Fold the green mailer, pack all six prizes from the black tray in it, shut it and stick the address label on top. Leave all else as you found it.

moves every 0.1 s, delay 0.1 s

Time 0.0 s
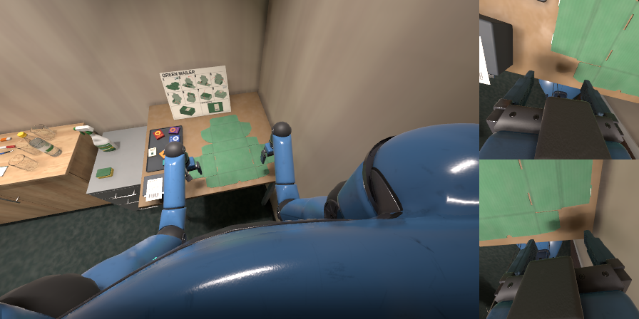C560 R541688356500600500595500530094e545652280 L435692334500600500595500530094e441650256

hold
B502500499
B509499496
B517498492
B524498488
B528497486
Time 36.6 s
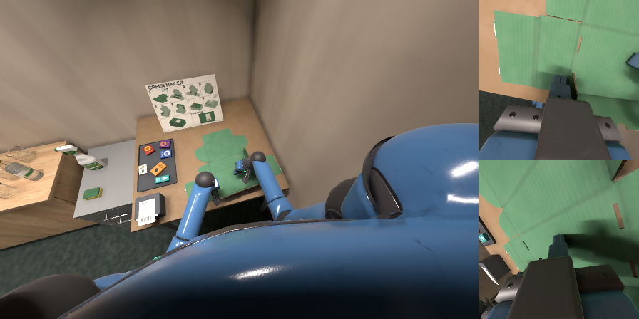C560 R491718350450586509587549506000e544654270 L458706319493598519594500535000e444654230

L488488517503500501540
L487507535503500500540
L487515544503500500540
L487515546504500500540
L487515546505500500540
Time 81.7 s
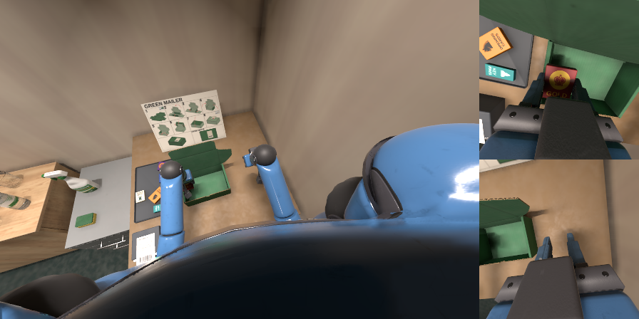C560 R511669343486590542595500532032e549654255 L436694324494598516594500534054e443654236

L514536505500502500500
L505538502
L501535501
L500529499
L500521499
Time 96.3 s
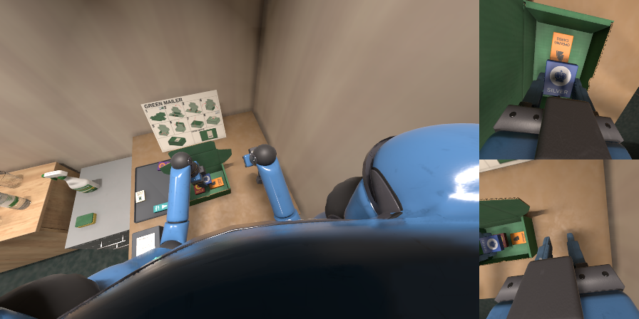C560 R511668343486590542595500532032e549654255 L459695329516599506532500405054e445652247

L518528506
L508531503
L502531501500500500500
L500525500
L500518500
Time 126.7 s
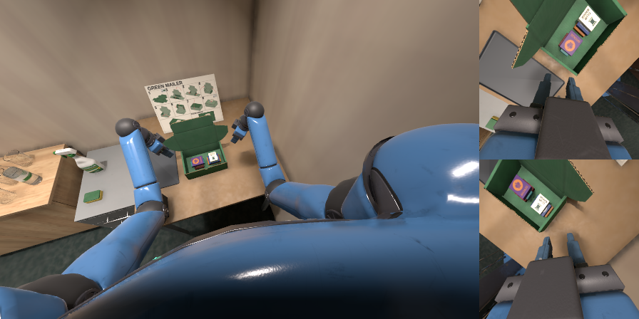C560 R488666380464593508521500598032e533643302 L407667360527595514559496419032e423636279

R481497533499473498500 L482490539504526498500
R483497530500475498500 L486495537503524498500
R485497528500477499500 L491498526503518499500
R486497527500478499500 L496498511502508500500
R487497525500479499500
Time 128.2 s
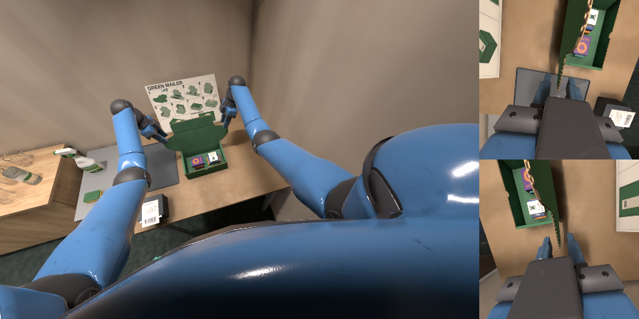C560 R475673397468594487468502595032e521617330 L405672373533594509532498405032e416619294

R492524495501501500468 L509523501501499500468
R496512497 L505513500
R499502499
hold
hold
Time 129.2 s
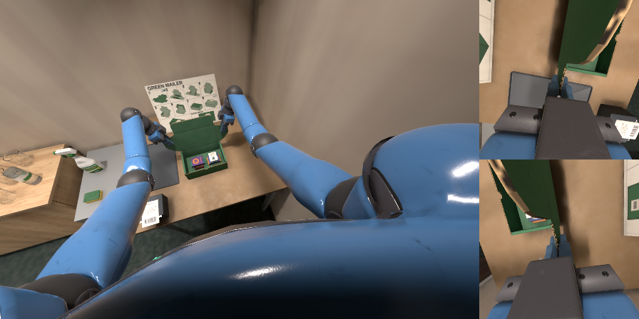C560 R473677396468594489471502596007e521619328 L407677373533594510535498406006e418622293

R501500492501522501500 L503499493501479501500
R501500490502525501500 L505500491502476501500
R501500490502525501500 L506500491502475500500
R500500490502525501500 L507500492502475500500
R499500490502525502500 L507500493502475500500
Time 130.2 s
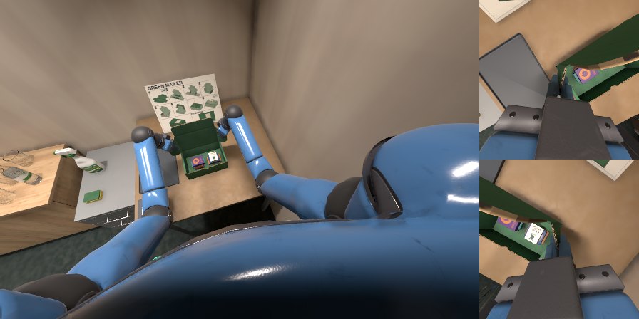C560 R473678386470591529562495579007e526642301 L413678366506591541597505475006e431644268

R496502491503524504500 L509502495505476499500
R496502492503524504500 L509502495505476499500
R495502492503523505500 L509502496505476498500
R495502492503523505500 L508502497506476498500
R495502492504524505500 L508502497506477497500
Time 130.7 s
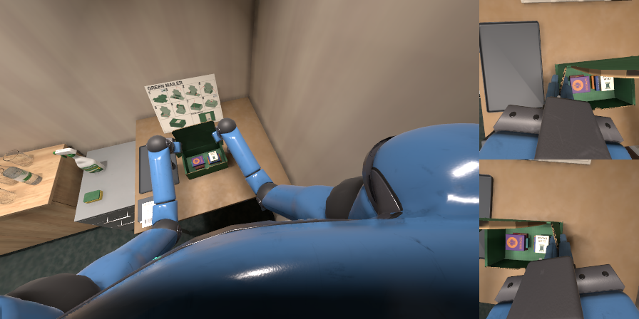C560 R471679382479587545588497547007e526647291 L417679364489587549598503517006e438649259

R495503492504523506500 L509503497507477497500
R496504492507520508500 L508505496510480498500
R499507490512514508500 L507508492515486500500
R502510488517508508500 L506511489518492503500
R504513486520503508500 L505514487521498506500
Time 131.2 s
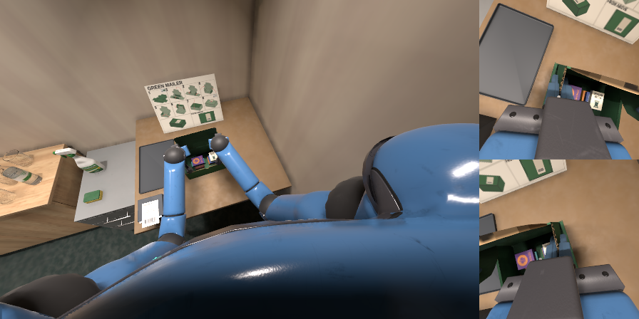C560 R470683376483570569598507517007e531651278 L422683360471570566588493546006e443652245

R505514487522499507500 L504516486522502508500
R506515489523496504500 L502517487521504510500
R505515492522495502500 L500516489519505510500
R504513495518495501500 L500514492515505509500
R503510497514496500500 L499512494511504508500
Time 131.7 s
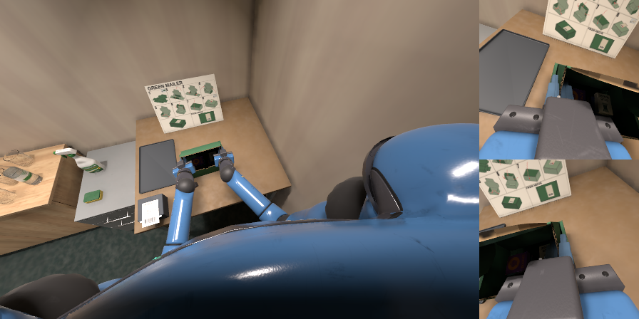C560 R472691372473538588596505528007e543654264 L422690355467537587593495537006e444654226

R503508498512497500500 L499510495509503507500
R502506498509498500526 L500508496507503505500
R501503498504499500500 L501505497
L500503498501501501500
hold
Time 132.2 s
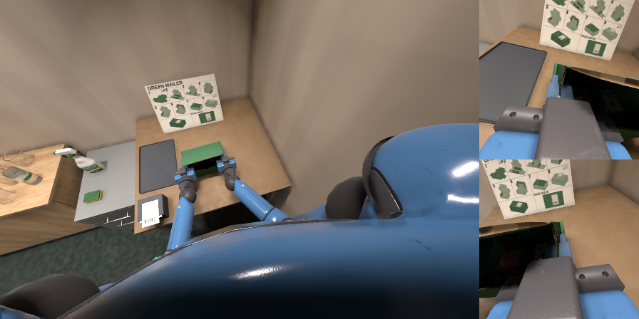C560 R473693371470528591595502531013e545654263 L422693354468528591594499533006e444654224

hold
hold
hold
hold
R503498493
R508493478
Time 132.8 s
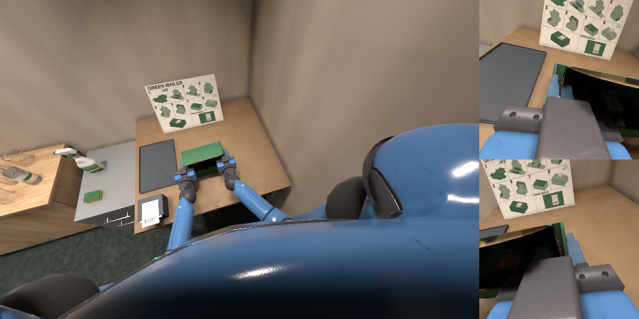C560 R473693370470529591595502531033e545654262 L422693354469527591594499533006e444654224

R513490473497499500500
R516490482492498500500
R516490492488497501500
R512491500486496502500
R509492506486496502500
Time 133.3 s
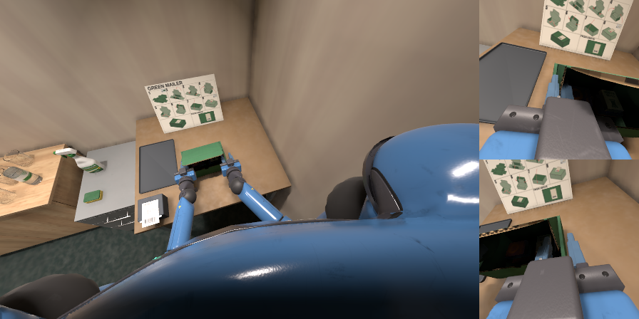C560 R481687362466542584594509534033e553653253 L422693354468527591594499533006e444654224

R507492508486496502500
R507492508485495502500
R504488511480494502500
R499483515474492503500
R493478516471491503500
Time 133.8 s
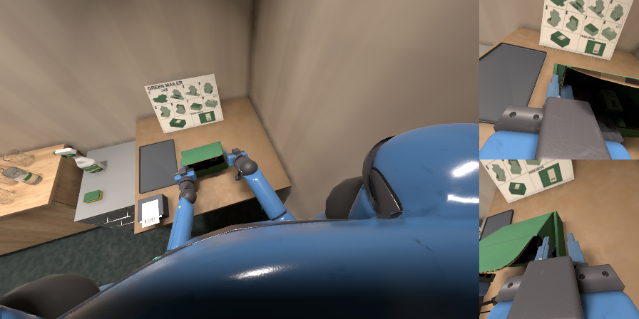C560 R483681368456566560589526538033e546654263 L422693354468527591594499533006e444654224

R489478516471491503540
R478494514471491503540
R467512512472492503540
R463520510474493502540
R464521508477493502540
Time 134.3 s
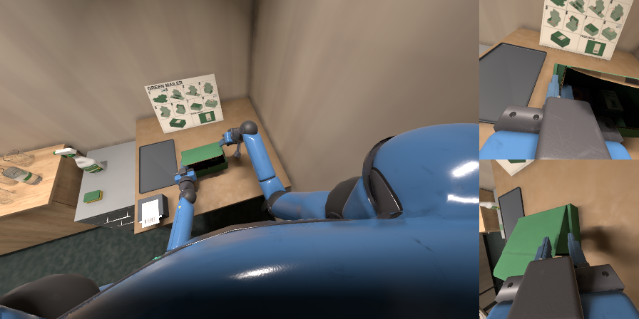C560 R472680374446582516582547533049e532646295 L422693354468527591594499533006e444654223

R471516505482495502538
R486508502
R497502500 L500501500
hold
R500500500500500500500
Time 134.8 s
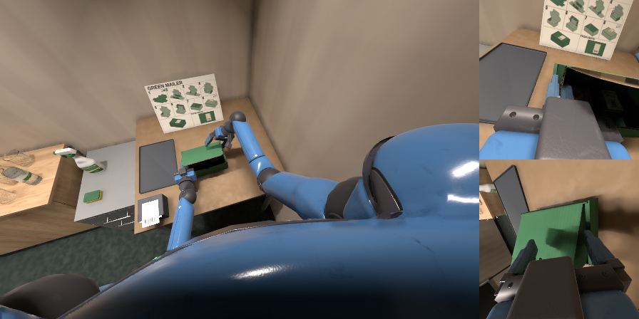C560 R463685376444583496579555527094e527640305 L422693354468527591594499533006e444654224

hold
hold
hold
hold
R500510501
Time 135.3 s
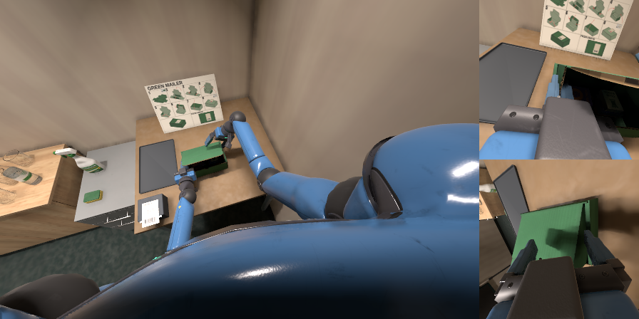C560 R463686376444583496579555527094e527640305 L422693354468527591594499533006e444654224

R500520501500499500500
R500523501
R500520501 L500501500499500499526
R501515500
R501515499
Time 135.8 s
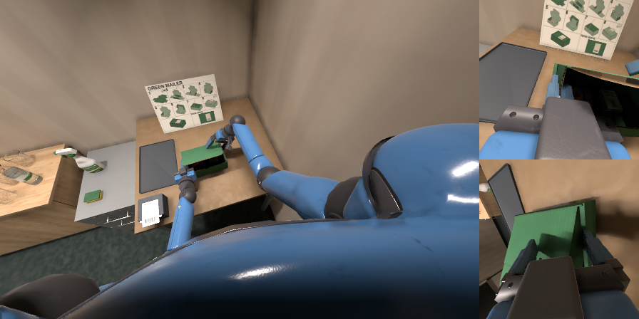C560 R462692378444583496579555528092e527639308 L422693355468528591594499533020e443654226

hold
hold
hold
L501500500
L506496486
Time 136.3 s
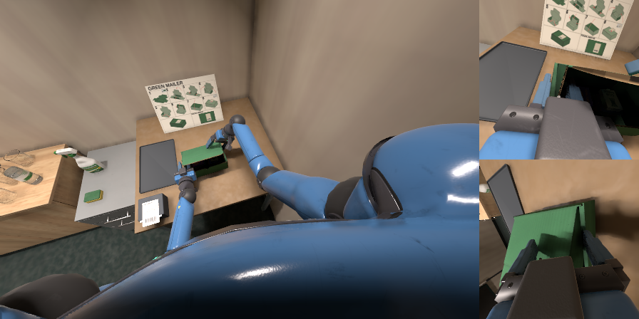C560 R463692378444583496579555527092e527639308 L422692354469528591594499533032e444654225

L512491473499499500468
L519486472495499498500
L524484478491500495500
L531481484485501492500
L538477487479502490500
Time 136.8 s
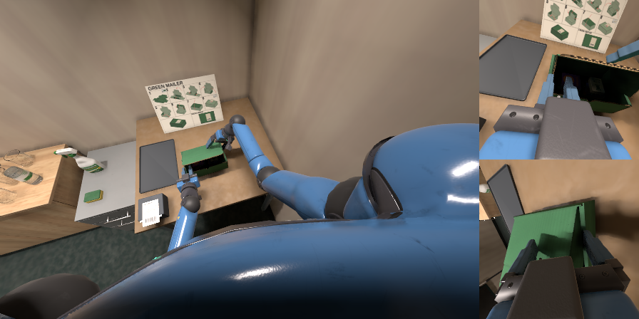C560 R463692378444583496579555527092e527639308 L434684340470542586594496534008e441652211

L543474490476503488500
L545472493475503488500
L542471503475503488500
L538470514475503487500
L534469525476503487500
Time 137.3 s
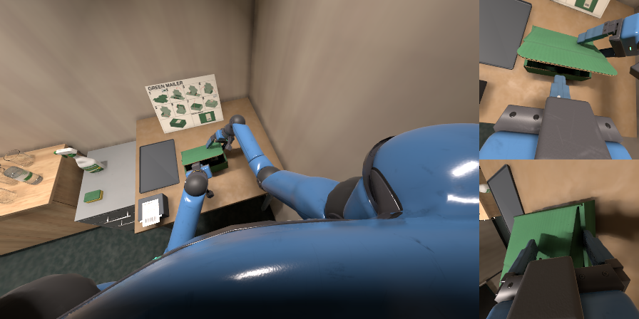C560 R463692378444583496579555527092e527639308 L458667339491582556594489532000e444654233

L529470532477502488500
L519479526484501492500
L507491513493501497500
L500499504
hold
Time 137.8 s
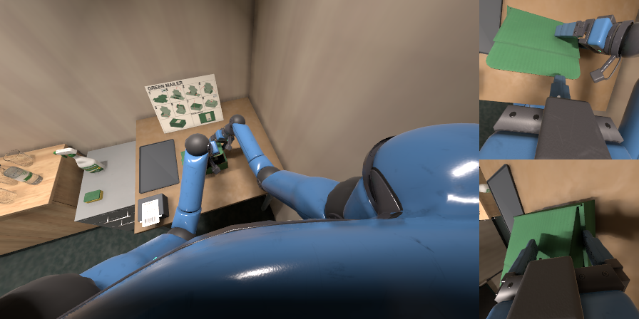C560 R463692378444583496579555527092e527639308 L465659346500592540593486533000e450649258

hold
L500501504
hold
L500502505
L499503507
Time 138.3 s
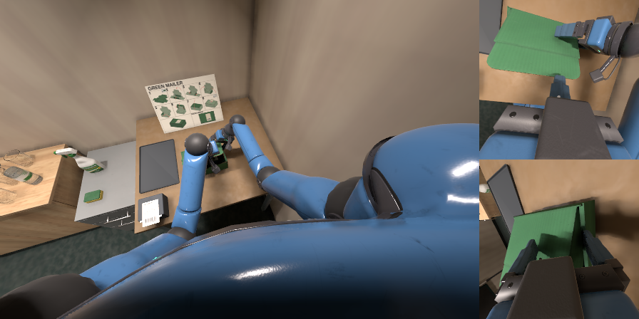C560 R462692378444583496579555527092e527639308 L465659346500591540593486533000e450649258

L499502506
hold
hold
L501509505
L501518506500499500500
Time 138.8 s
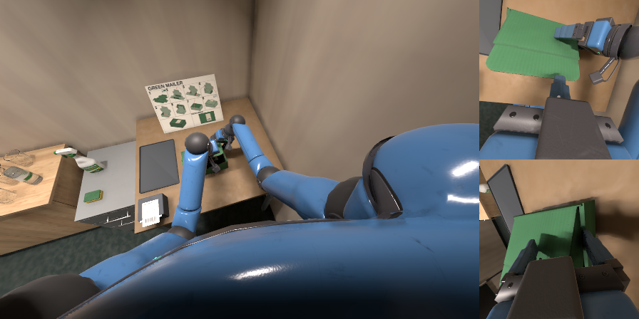C560 R463692378444583496579555527092e527639308 L465662348500591540593486533000e450649258

L501521504502498501500
L502520501505498502500
L503521497509498503500
L503523495512498504500
L503524496515498505500
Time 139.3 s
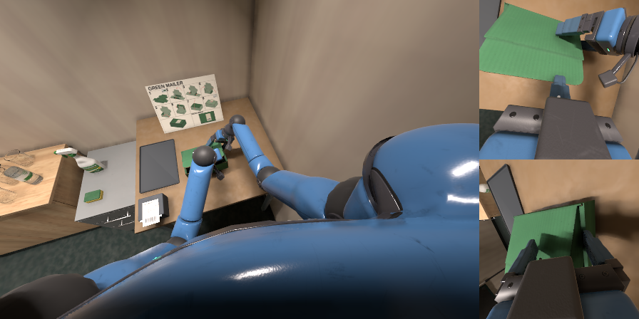C560 R463692379444583496579554528092e527639309 L466671345494586551593486535000e448653246

L502524497516498506500
L502524498517498506500
L501525500517498506500
L500525502517498506500
L499526504517497506500
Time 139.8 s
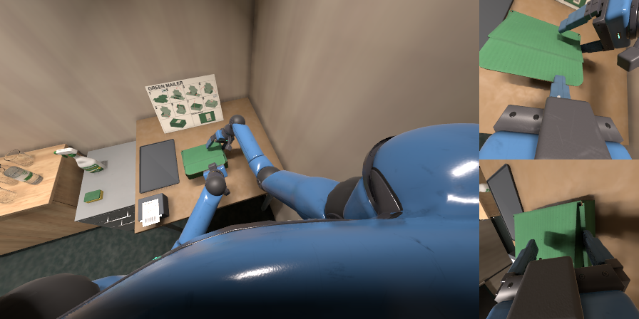C560 R462692379444583497579554528092e526640309 L468683342482564574593486534000e442654228

L498526507517497506500
L499523511516499505500
L498514517512500504500
L496504524508500502500
L494500530501501499500
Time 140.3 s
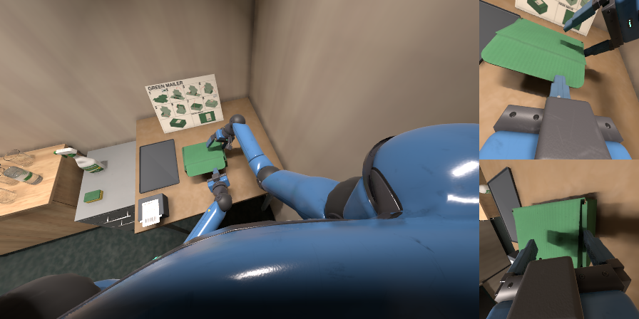C560 R463692380445583498579553530093e527639308 L466692345474543586593487535000e442654226

L493503533494501497500
L493505530489502496500
L493505526488502495500
L495502517493502496500
hold
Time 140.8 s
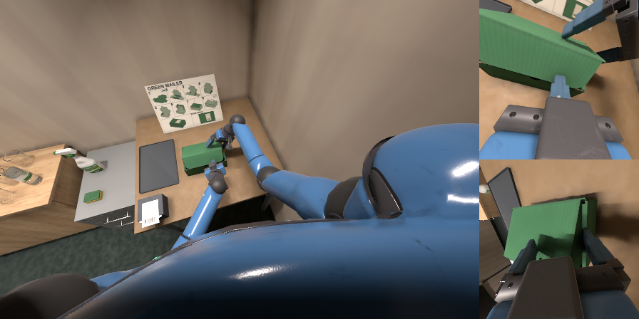C560 R463692379444583498579554530093e526639307 L462694356480558579593486534000e446654235

L499500504499500500500
hold
hold
R499515492496500499500 L495498510500504500500
R498516492497500498500 L492496516501507500500
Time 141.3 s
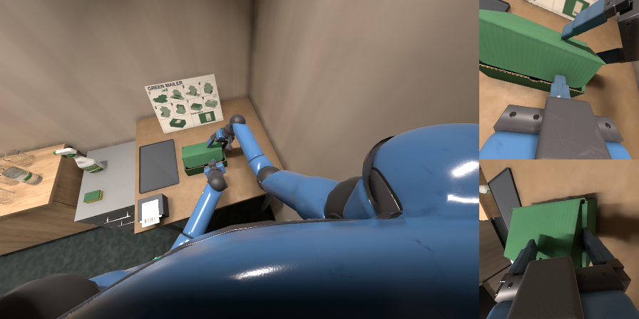C560 R463692379445583498579553530093e526639308 L462694358482559579594486532000e446654236

R498517491498500496500 L492497513501505500500
R498518491499500493500 L493499507
R497519491500500490500 L493502502
R497519491500500489500 L494504500
R498519491501500489500 L495503499
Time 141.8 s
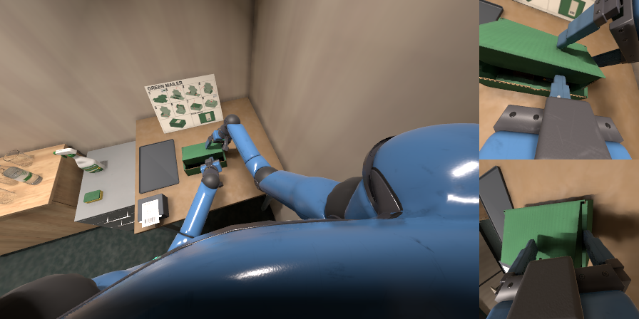C560 R461694379457590502586541531093e523639307 L459695359485558580595487527000e445654236

R498520493501500490500 L497501498
R498519493501500490500 L498501496
R498520494501500489500 L499499494
R498520494501500488500 L501494489
R499521494502501488500 L503490482
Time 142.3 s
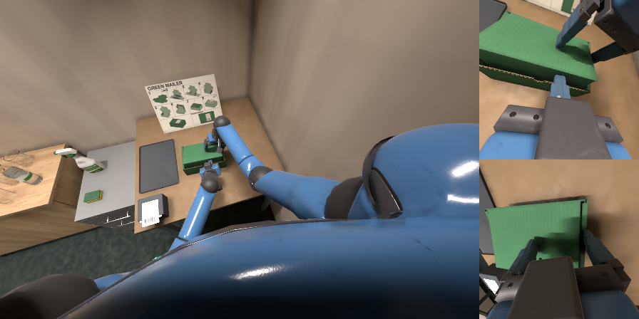C560 R460696378476597508592520533093e517637307 L458694354485558580595486527000e444654231

R499520494502501489500 L502489478
R500520494502501490500 L501486479
R501519495501501492500 L500485483
R501516495499501494500 L496485487499500500540
R501502495498501498500 L479487489498500501540
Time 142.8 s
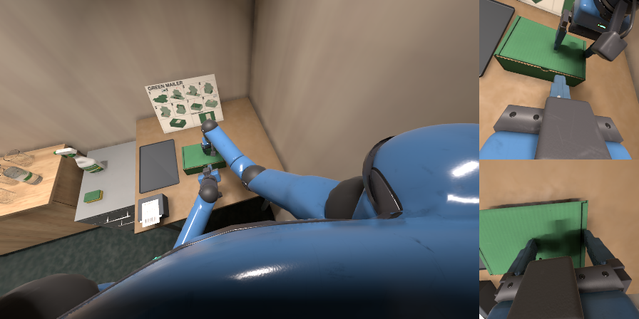C560 R460699378496599515594499534094e511634307 L459686343485558580595486527000e441654221

R503488493498501500460 L461489488496499502540
R508481489502499498460 L454489486495499502540
R516485479506496493460 L453488484495500502540
R525494469509495489500 L453488483495499503540
R530501464510494485500 L454488484495499503540
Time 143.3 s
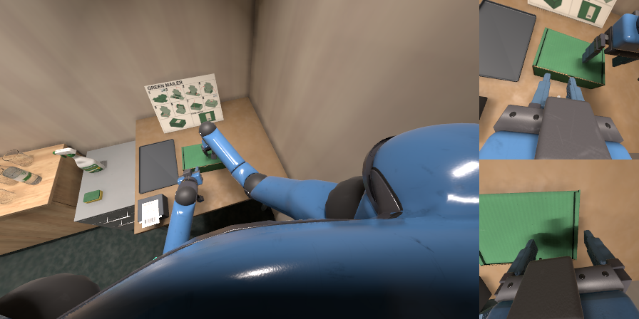C560 R467693368505598521592487538082e517642295 L436680334483564575595492529049e443652211

R532504462511493484460 L453489485495499503540
R532504463512492483463 L452490485495499503530
R532504463511492483500 L453490485495499503500
R531504462511493483500 L456490486495499502500
R531503462512493484500 L473493492
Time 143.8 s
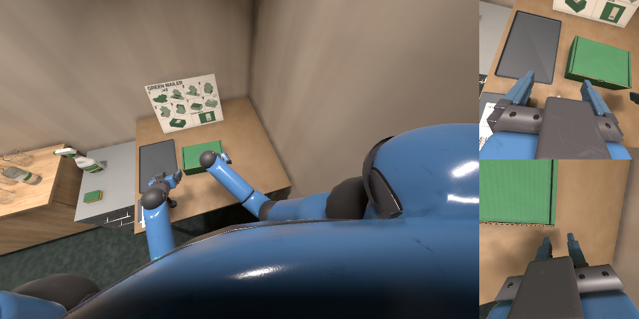C560 R486695345530584546575450543030e531652273 L409673325480570568595499530094e449653213

R531502462512493484500 L491498497499499501500
R531502462511493484500
R529502465510493485500
R518501479507496490500 L500500501
hold
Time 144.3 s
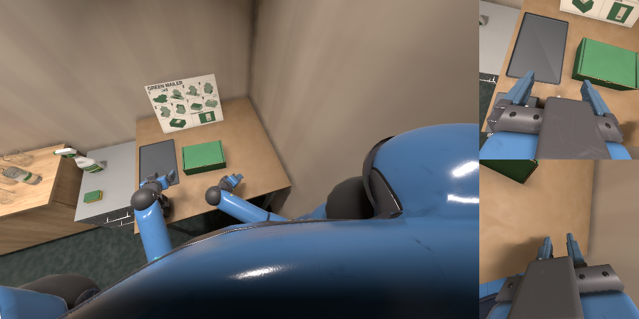C560 R499695330541566563556427540030e547654261 L408673325479570568595500530094e449653214

hold
hold
hold
hold
L501499498
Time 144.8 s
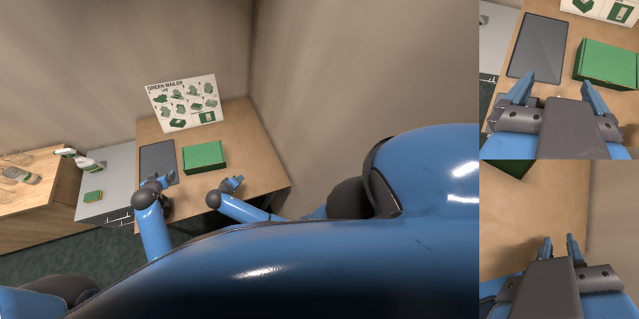C560 R499695330542566563556427540030e548654261 L408673325479571568595500530094e450653214

R500500499 L500499497
R500500499 L500499497
L500500498
hold
hold
hold
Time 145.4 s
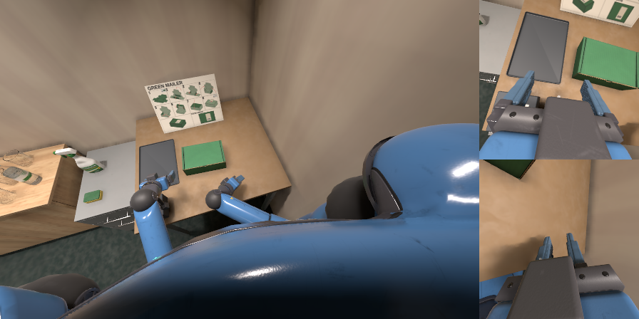C560 R499695329542566563556427540030e548654261 L408673324479571568595500530094e450653213

B499501503
B496502511
B493504523
B490506534
B487508544
R499499498 B484509553
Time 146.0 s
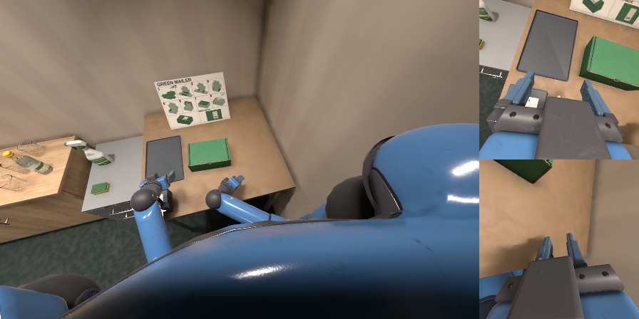C560 R499696329542566563556427540030e547654260 L408673324478571567595500530094e450653213

B482510561
B480511568
B478512573
B477512576
B477512577
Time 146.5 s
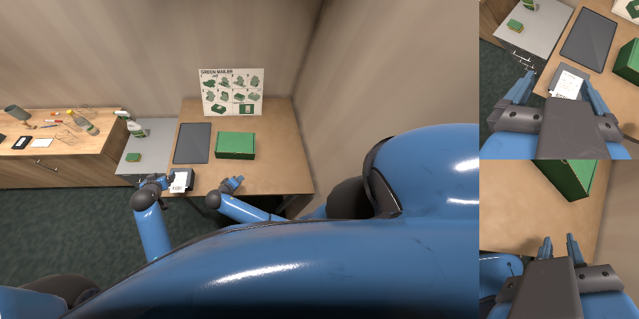C560 R499696329542566563556427540030e548654260 L408673324479571568595500530094e450653213

B478513577
B478513575
B479511571
B481510565
B483510557
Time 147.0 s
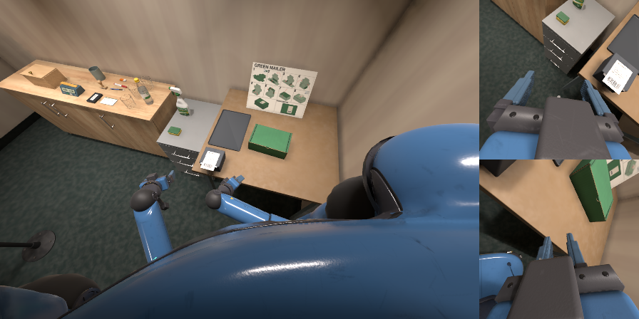C560 R499695329542566563556427540030e547654261 L408673324479571568595500530094e451653211

B486509549
B489506540
B492505529
B495503518
hold
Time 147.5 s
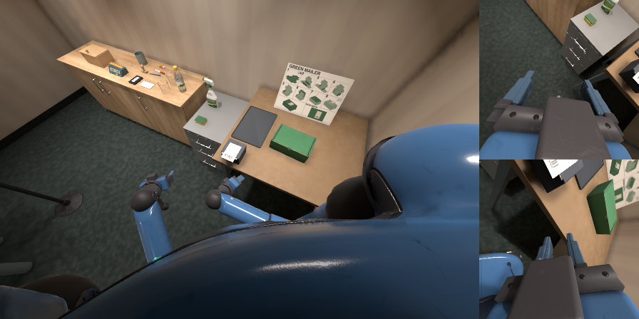C560 R499695330542566563556427540030e548654261 L408673324479570568595500530094e450653214

hold
hold
hold
hold
R497499502501499499500
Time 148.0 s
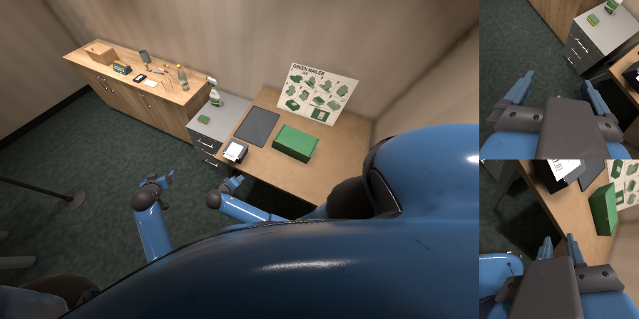C560 R499696329542566563556427540030e548654260 L408673324479571568595500530094e450653213

R487500515506496492500
R476501529511493484500
R469501536514491480500
R468500536514490480500
R469500534513490481500
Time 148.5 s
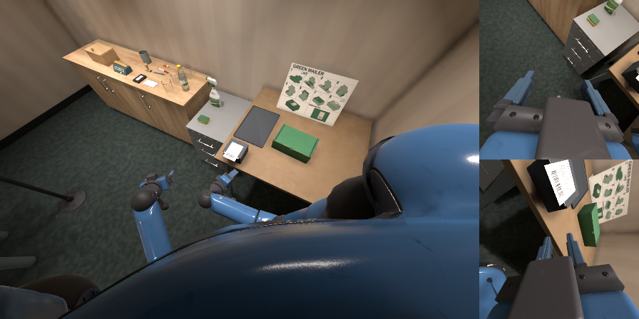C560 R488696342547543577532410530030e530652268 L408673324478571568595500530094e450653213

R471500531513491483500
R481499520509494489500
R492499508503497496500
hold
hold
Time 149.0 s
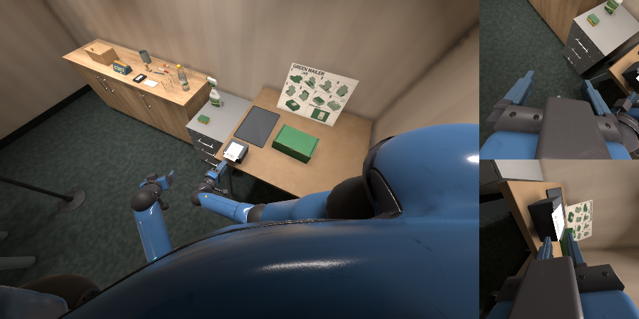C560 R478696353545521587510402518030e518648273 L408673324479571568595500530094e450653213

hold
hold
R500501500
R500501501
hold
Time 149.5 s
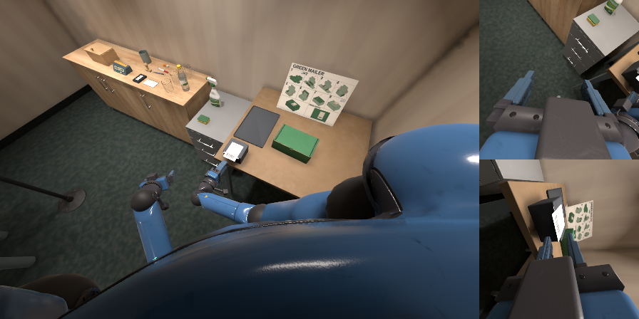C560 R478696353545521587510402518030e518648274 L408673324479571568595500530094e450653213

hold
hold
R506504510500500499500
R512508521
R512508523
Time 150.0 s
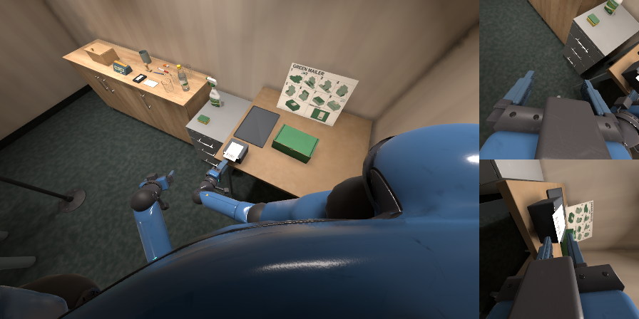C560 R481698358545520587509402518030e517648276 L408673324479570568595500530094e450653213

R510506520
R509503517
R508501513
R504500507
hold
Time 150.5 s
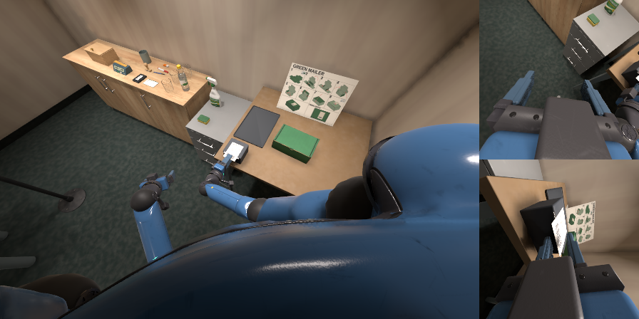C560 R485700366545520587509402518030e517648279 L408673324479571568595500530094e450653213

hold
R500500500500500500470
hold
hold
hold
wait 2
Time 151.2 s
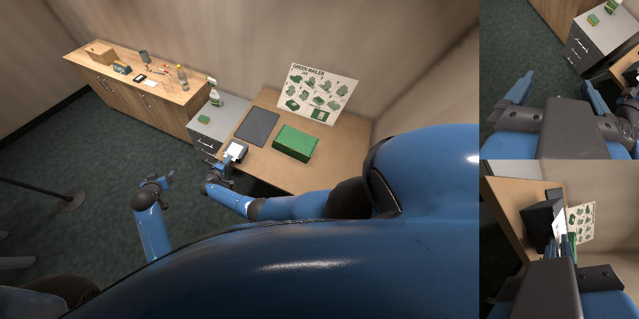C560 R485700366545520587509402518001e517647279 L408673324479571568595500530094e450653213

R500501499
R500498499
R499493498
R498488495
R496486491
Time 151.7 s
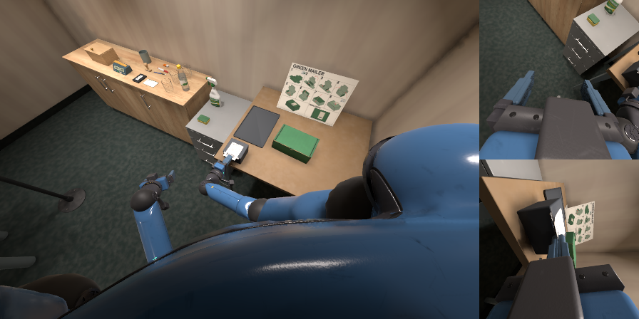C560 R485697365545521587509402519000e519648277 L408673324479571567595500530094e450653213

R495483490
R495480491
R495476491
R495473490
R493469487
